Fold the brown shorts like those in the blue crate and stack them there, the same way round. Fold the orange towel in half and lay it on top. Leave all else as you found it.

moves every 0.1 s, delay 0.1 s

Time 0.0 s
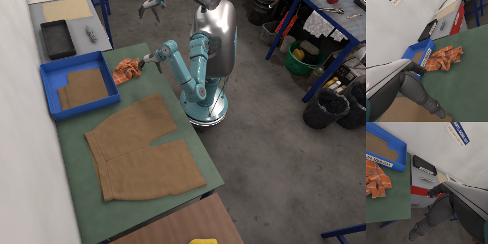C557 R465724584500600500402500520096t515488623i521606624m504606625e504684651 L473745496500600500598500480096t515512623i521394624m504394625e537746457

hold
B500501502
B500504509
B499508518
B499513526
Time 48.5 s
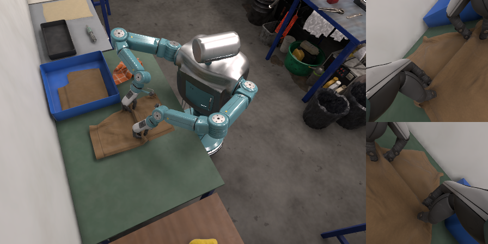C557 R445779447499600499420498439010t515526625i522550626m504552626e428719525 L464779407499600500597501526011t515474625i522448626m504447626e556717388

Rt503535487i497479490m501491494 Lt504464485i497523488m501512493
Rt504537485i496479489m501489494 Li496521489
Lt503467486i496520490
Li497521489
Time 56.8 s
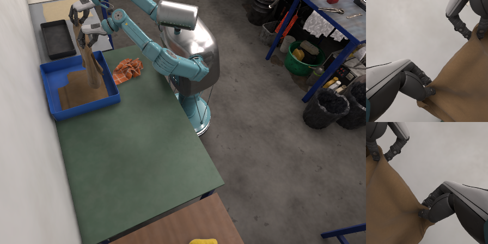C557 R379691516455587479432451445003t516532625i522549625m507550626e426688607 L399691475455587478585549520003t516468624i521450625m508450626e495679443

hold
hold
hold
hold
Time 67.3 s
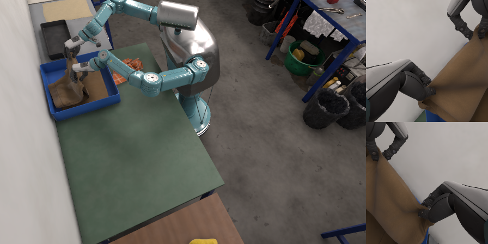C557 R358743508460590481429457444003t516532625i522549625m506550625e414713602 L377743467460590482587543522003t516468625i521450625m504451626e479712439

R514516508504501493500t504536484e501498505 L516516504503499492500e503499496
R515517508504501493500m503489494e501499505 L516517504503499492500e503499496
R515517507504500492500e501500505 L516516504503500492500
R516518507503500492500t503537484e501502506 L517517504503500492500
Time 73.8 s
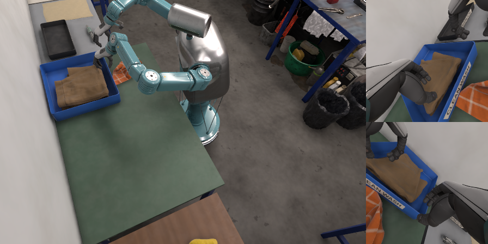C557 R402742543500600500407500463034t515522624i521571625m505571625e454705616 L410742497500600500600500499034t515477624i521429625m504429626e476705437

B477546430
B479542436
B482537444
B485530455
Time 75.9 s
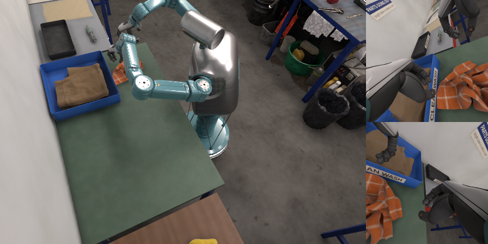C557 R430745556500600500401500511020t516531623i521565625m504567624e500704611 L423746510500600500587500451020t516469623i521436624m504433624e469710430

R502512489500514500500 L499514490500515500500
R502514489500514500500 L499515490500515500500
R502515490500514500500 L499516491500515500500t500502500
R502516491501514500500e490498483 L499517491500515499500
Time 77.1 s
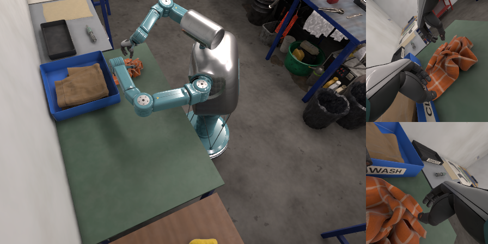C557 R432766545500600500418500557027t515526624i521568626m504568625e488709595 L422769501500600500549500413028t515475624i521432625m504432625e470727419

R500515500500501500500 L500515500
R500514500 L500514500
R500511500 L500512500
R500510500500501500500 L500511500
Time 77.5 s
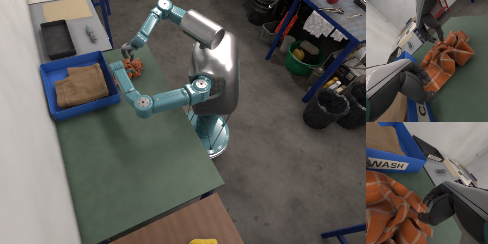C557 R432773545500600500419500559027t515526624i521568626m504568625e487713594 L422775501500600500546500411028t515475625i521432625m504432625e470730419

R500509500 L499509500500501500500
R500507500 L500507500
R500504500 L500504500
hold
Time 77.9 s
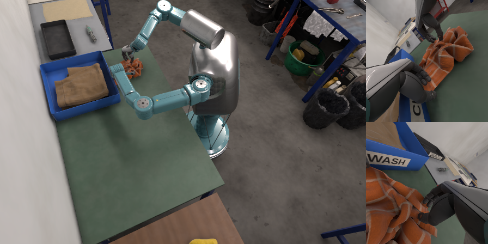C557 R432777545500600500420500560027t515526624i521568626m504568625e487715594 L422779501500600500545500411028t515475624i521432625m504432625e470733419

hold
hold
R501502500t501504500i500494500m500495500 L500501501t500494500i500505500m500505500
R501503499 L499502501
Ri500494500m500495500 L499502502i500505500m500505500
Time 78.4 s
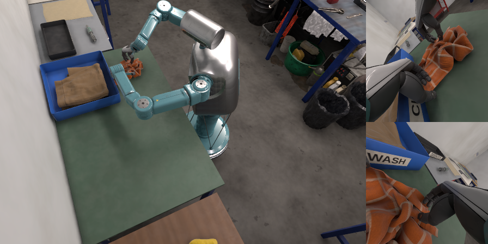C557 R432777545500600500420500560026t515526624i521567626m504567625e487715594 L422780501500600500545500411027t515474625i521432625m504433625e470733419

R500501499t500504501i500493500m500495500 Lt500495500i500505500m500505500
R501500499i500494500m500495500 L500502501t500495500i500505500m500505500
Rt500504500i500493499m500495500 L499502502i500505500m500505500
R501500500t500506500i500493500m500495500 L499502502t500495500i500505500m500505500
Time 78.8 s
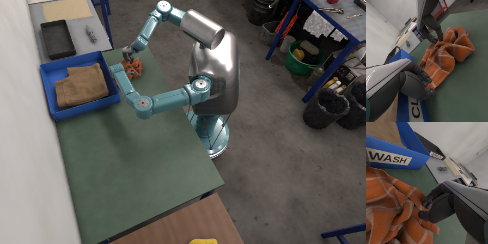C557 R433778545500600500420500560014t515531625i521559626m504561625e487716594 L421780502500600500545500411014t515467625i521439625m504439625e470733419

R501500500t500506500i500494500m500495500 Lt500495500i500505500m500505500
R501500499t500505500i500494500m500495500 L499502501t500495500i500505500m500505500
R501500498t500506500i500493498m500495500 L499502502t500494500i500506500m500505500
Rt500506500m500495500 L499502502t500494500i500506500m500506500
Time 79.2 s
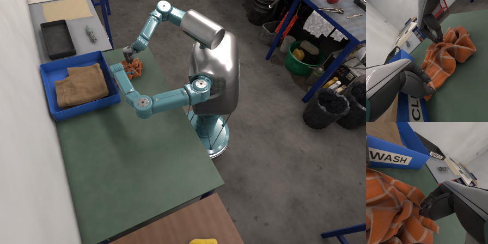C557 R433778545500600500420500560002t515537625i521552626m504555626e487716594 L421780502500600500545500411004t515463625i521444626m504445626e470733420

R501500499t500508500m500494500 L499502502t500492499i500506499m500506499
Rt500505498i500498499m500496499 Lt500492499i500507498m500506499
Rt502518494i498490496m500495497 Lt500490497m500503499
Rt504531487i497483492m500492495 Lt502478491i498515494m501506496
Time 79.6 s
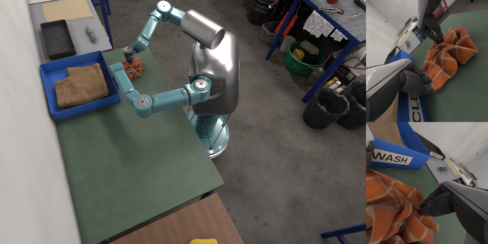C557 R434778544500600500420500560000t514537626i522549625m504550626e487715593 L421780503500600500545500411000t515462626i522447626m504450626e470733421

Rt505540481i497478488m501490494 Lt503466484i497523489m501510494
Lt504463481i497525487m501512493
hold
Li497525488
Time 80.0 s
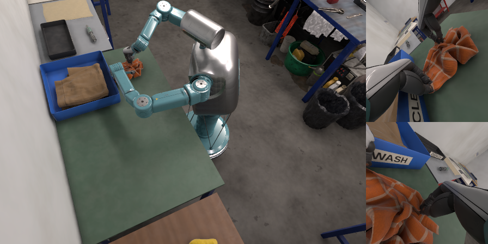C557 R434778544500600500420500560000t514540625i521546624m507550626e487715593 L421780503500600500545500411000t515461626i521448626m504451625e469733421

Rm497488493
R500500500 L500501500
R500495500 L501496500
R500489500500499500500i497480489 L502490500
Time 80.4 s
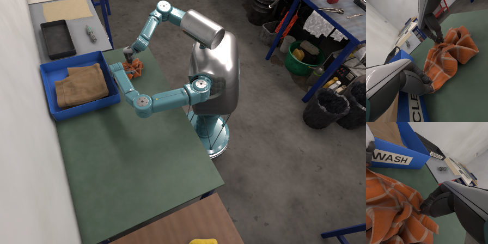C557 R434778544500600500420500560000t513540625i521546624m507550626e487715593 L420780503500600500545500411000t516462626i522449626m505451625e469733421

R500484500500498500500 L502483500
R499481500500497500500e503487501 L502479500
R499478500500497500500 L502477500e500485499
R499477500500496500500 L503475500500499501500
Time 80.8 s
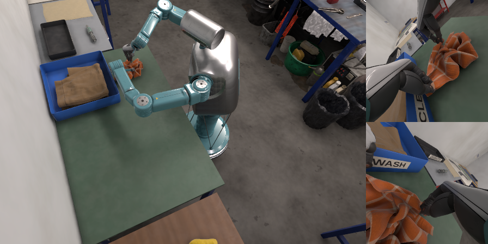C557 R433772544500600500418500558000t513540625i521546624m507550626e487712594 L421774503500600500545500411000t516462626i522449626m505451625e469730421

R499476501500494500500 L504474500499499502500
R498476501500493500500 L504474499499498502500
R497475501500493500500 L503473499499498502500
R498475501500493500500 L503472499499499502500
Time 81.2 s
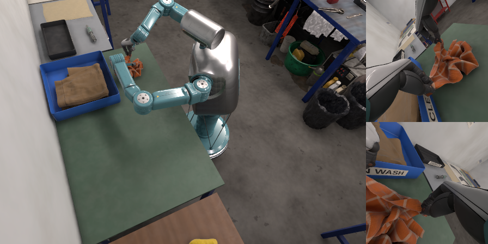C557 R433762544500600500414500551000t513541625i521546624m507550626e490707596 L423763503498600499547500412000t516462626i522449626m505451625e470724420

R498475502500493500500 L504474499499499502500
R497477502500493500500 L504475498499499502500
R497478502500493500500 L504477498499498502500
R498480502500494500500e506490504 L504479498499499502500
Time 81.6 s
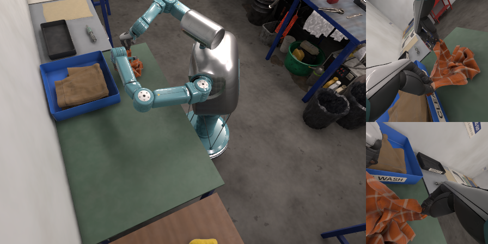C557 R432751545500600500409500542000t513541625i521546624m507551626e492703598 L424752503495600497549500413000t516462626i522449626m505451625e470718420

R498483502500495500500 L503482498499499502500
R498486501500496500500 L502485498
R499492501 L501491499
hold
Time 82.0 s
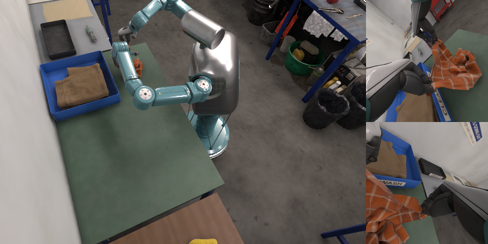C557 R431744546500600500406500534000t513541625i521546624m507551626e494700599 L425744502492600496550501413000t516462626i522449626m505451625e471714420

hold
hold
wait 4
R501493499499498501500 L502493499500501501500
R503485499499496502500 L503485498499502501500e502489500
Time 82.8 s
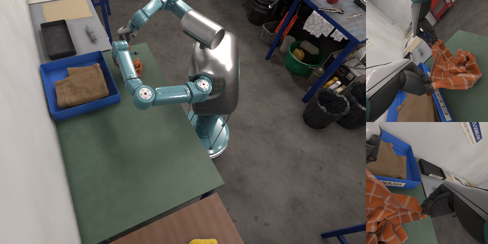C557 R431743546500600500406500534000t513541625i521546624m507551626e494700599 L425743502492600496550501413000t516462626i522449626m505451625e471714420

R505479500499494503500 L505479497499503501500
R506477500499494503500 L506477497499503501500
R507475499499493504500 L507475497499503502500
R509473499499493504500e511488507 L509473497499504502500
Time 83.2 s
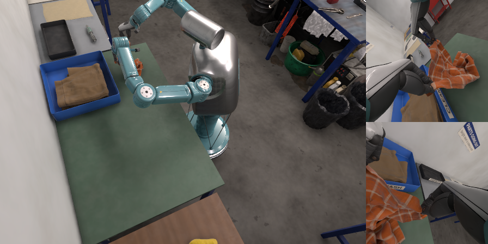C557 R433735546496600499404497527000t512541625i521546624m507551626e496698602 L427735501491599495547500412000t516462626i522449626m505451625e472710420

R511471499499492504500 L510472496498505501500
R512470499499492504500 L511470496498505501500
R513470499498492504500 L512469496498504502500
R515469499498491505500 L514469496499505502500
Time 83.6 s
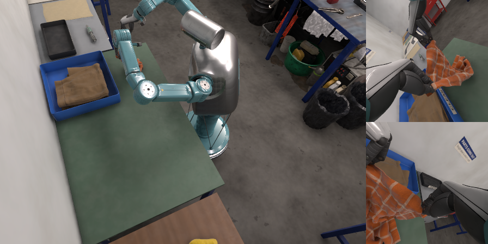C557 R437723545491599496402491516000t512541625i521545624m507551626e501693606 L431723499488599494541499409000t516462626i522449626m505451625e473704420

R516468498499491505500 L516469496499506503500
R517469498501491505500 L517469496499506503500e508484498
R518469498503491505500 L518469496499507504500e509482498
R520470497505491506500t508530484 L519469495500507505500
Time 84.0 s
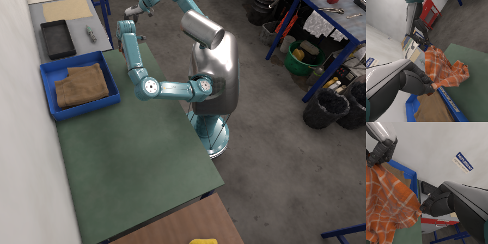C557 R443710544484598494401484503000t511545624i521543623m507551626e506690609 L438710498483598493533499406000t516462626i522448626m505451625e476698421

R522470496505492506500 L521470495501508505500
R523472497506492505500e514486501 L523472494501508505500
R523473497505492505500t504500500i500506502m497497498 L523473495501508505500m500510494
R524474497505493505500 L524474495501508505500
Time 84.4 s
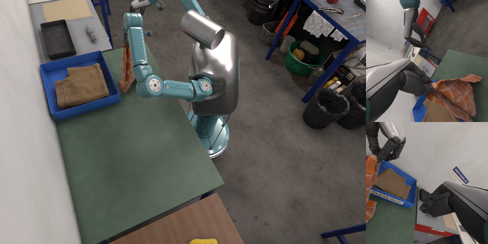C557 R452697543476597498403476490000t511545624i521543623m507553627e511685610 L446698496475597496523502403000t516461626i522448626m505452625e479693419

R524476497505493505500t504502500i500504501 L523476495501507505500
R524478497505494504500t506517494i499492497m500492496 L522478494501506505500
R523480497504494504500t505514495i499494497m500494496 L522479495501506504500
R521482498504494504500t504505498i500499500m500496498 L521482495501506503500
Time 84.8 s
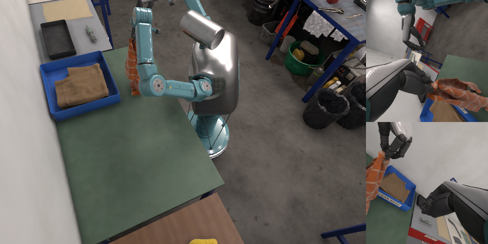C557 R462687542469595502407470478000t511544624i521547624m504552626e516681611 L456687494468595501512505401000t516462626i522448626m507452625e482689417

R519484498503495503500t503499500i501504501m500498499 L518485496501505503500
R516487498503496503500 L515487497500504503500
R510492499i502504501m500498499 L509492498500503502500
Lt504466483
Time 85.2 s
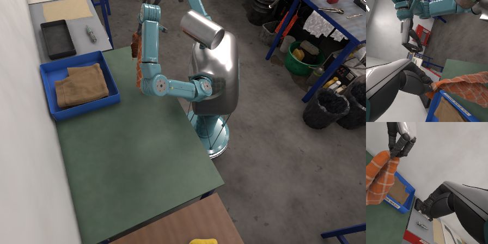C557 R470680542463593505411466470000t511542624i521547624m504552626e520678611 L463680492463593504504506400000t515458625i522448626m506456623e485686416

hold
hold
hold
Rt502501499
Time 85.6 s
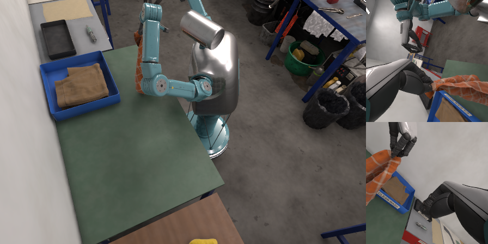C557 R471679542463593505411466469000t511542624i522546624m504552626e520678611 L464679492463593505503506400000t515457624i523448626m506455623e485686416

Ri501505501 B498502506
Rm500498499 B495508517
Rt502503499i501504501m500497499 B490516531
B485523543
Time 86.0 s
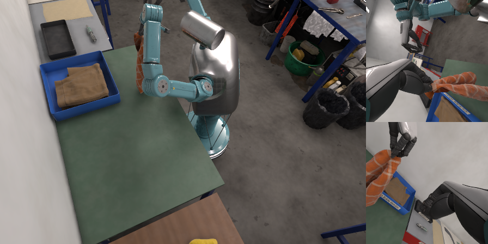C557 R470680539463593504412466467000t511542623i522546624m504552626e518678608 L465680489463593504505506400000t515457624i523448626m506455623e487686413

Rm501497499 B480529554
B477533563
B475535570
B474536573
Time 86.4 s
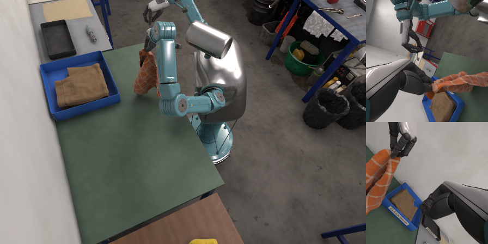C557 R473679508463593498418466454000t511542623i522546624m504551626e509678584 L475679458462593498521506402000t515457624i523448626m506455623e510686387

B474536573
B474535570
Rt502502499 B476533565
B480530558
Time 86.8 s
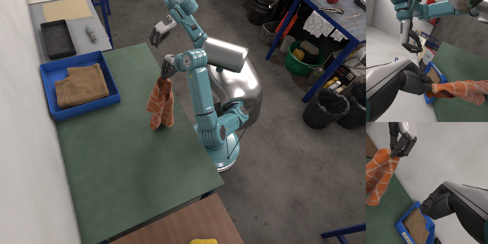C557 R485679467464593490430466437000t511542623i522546624m504552626e503678550 L498680419464593490542507409000t515457624i523448626m506455623e547686358

B484524548
Ri502505501m500498499 B488518535
B492511522
B497505509
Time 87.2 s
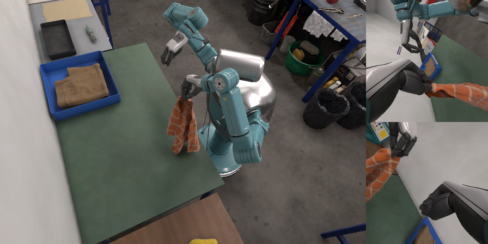C557 R498679442466593485441466427000t511542623i522546624m504551626e503678527 L518679396465593485555507417000t515457624i523448626m506455623e575686343

Rt501503499
hold
hold
hold
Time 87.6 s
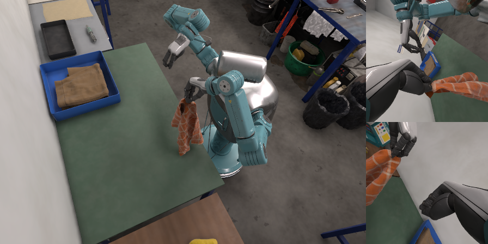C557 R499679440466593484442466426000t511542623i523546624m504551626e503678524 L520680394466593484556506418000t515457624i523448626m506455623e578686342

hold
hold
hold
hold
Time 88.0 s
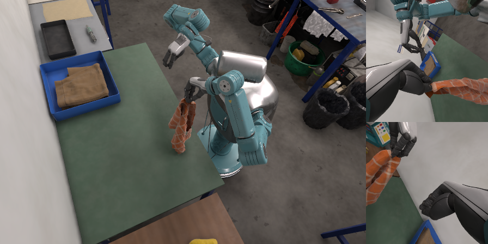C557 R499679440466593484442466426000t511542623i523546624m504551626e503678524 L520679394466593484556506418000t515457624i523448626m506455623e578686342

hold
hold
hold
hold
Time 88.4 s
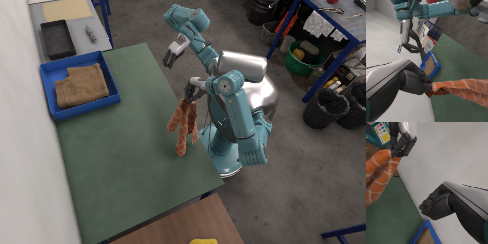C557 R499679440466593484442466426000t511542623i523546624m504551626e503678524 L520679394466593484556506418000t515457624i523448626m506455623e578686342

hold
hold
hold
Ri501504501
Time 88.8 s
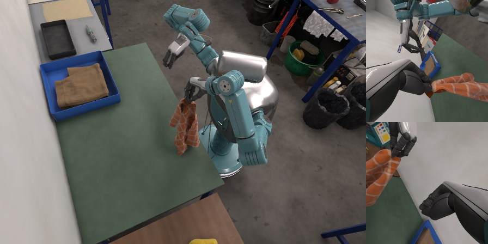C557 R499679440466593484442466426000t511542623i523546624m504551626e503678524 L520679394466593484556506418000t515457624i523448626m506455623e578686341

hold
hold
hold
hold
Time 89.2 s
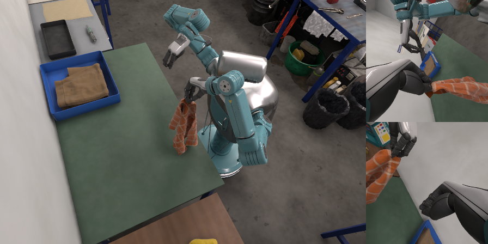C557 R499679440466593484442466426000t511542623i522546624m504551626e503678524 L520679394466593484556506418000t515457624i523448626m506455623e578686341

hold
hold
hold
hold
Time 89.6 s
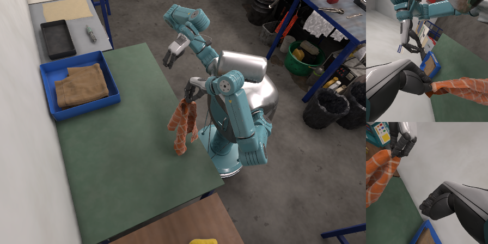C557 R499679440466593484442466426000t511542623i522546624m504551626e503678524 L520679394466593484556506418000t515457624i523448626m506455623e578686341

hold
hold
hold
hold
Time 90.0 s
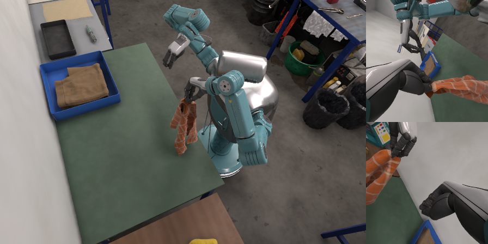C557 R499679440466593484442466426000t511542623i522546624m504551626e503678524 L520679394466593484556506418000t515457624i523448626m506455623e578686341

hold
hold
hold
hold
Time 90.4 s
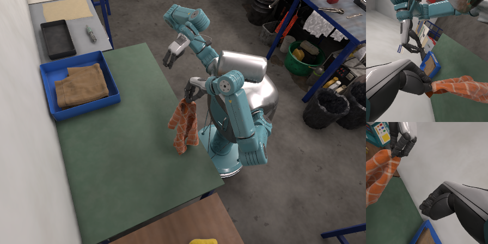C557 R499679440466593484442466426000t511542623i522546624m504551626e503678524 L520679394466593484556506418000t515457624i523448626m506455623e578686341

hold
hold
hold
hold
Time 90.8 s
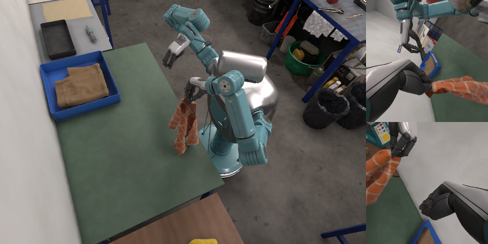C557 R499679440466593484442466426000t511542623i522546624m504551626e503678524 L520679394466593484556506418000t515457624i523448626m506455623e578686341

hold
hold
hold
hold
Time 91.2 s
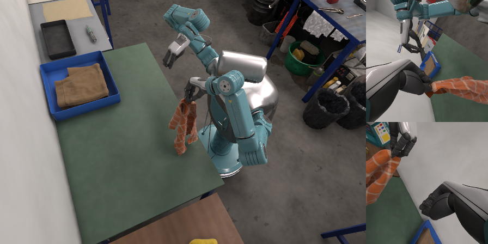C557 R499679440466593484442466426000t511542623i522546624m504551626e503678524 L520679394466593484556506418000t515457624i523448626m506455623e578686341

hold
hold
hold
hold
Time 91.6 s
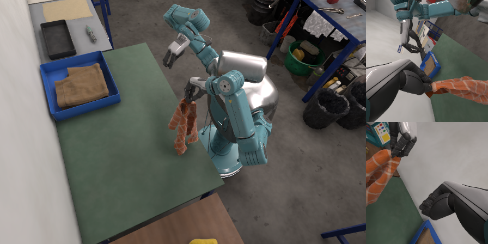C557 R499679440466593484442466426000t511542623i522546624m504551626e503678524 L520679394466593484556506418000t515457624i523448626m506455623e578686341

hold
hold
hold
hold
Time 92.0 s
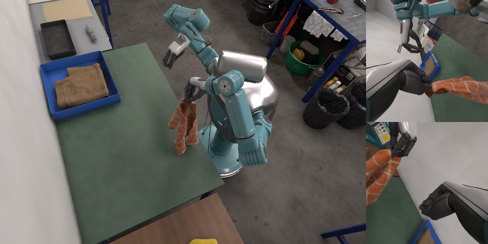C557 R499679440466593484442466426000t511542623i522546624m504551626e503678524 L520679394466593484556506418000t515457624i523448626m506455623e578686341

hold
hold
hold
R499504498499499497500i502505502 L500500500500502500500
R499508495498498493500t501495501i502511503m500505500 L500500500500503500500
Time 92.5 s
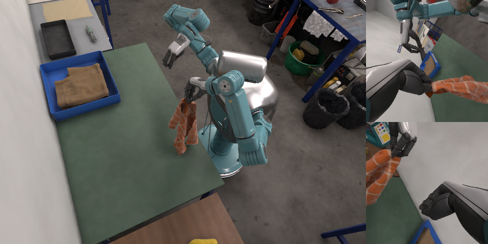C557 R499679440466593484442466426000t511542623i523546624m504551626e503678524 L520679394466593484556506418000t515457624i523448626m506455623e578686341

R498512493497497491500t501479502i503523504m500515501 L500500500500504500500
R497513493497496490500t500468501i500531502m500525500 L500500500500505500500
R497514492497495489500t501472500i500528500m500525500 L500500500500506500500
R497516491496495488500i498520497m500517499 L500500499500506500500
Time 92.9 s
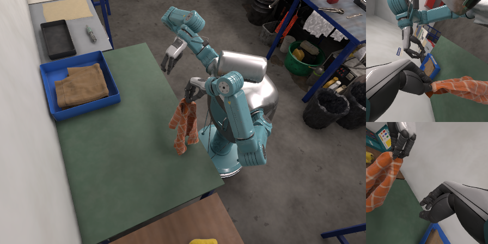C557 R499684437478595480441470425024t512526625i525564629m504564627e500682524 L520679394465593486551506414000t515457624i523448626m506455623e578687341

R497517490496495487500i498510497m500510499 L500500499500506500500
R497518490496495486500t501498500 L500500500500507500500
R496519490495495485500t501500500i499501499 L500500500500507500500
R496520489495494485500i499500500 L500500499500507500500
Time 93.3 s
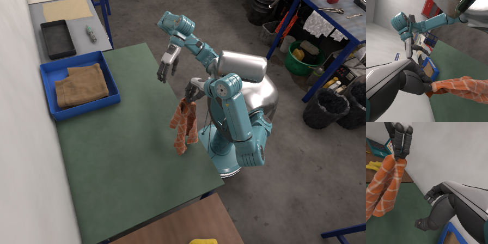C557 R498691433498597474442478422059t513509624i522584626m504583625e495689524 L520679394464593489543506410000t515457624i523448626m506455623e576688341

R496521489495494485500t501501500 L500500499500508500500
R496521488495494485500t501501500i499499500 L500500499500508500500
R496522488495494484500e491522501 L500500500500508500500
R496522488495494484500 L500500500500508500500
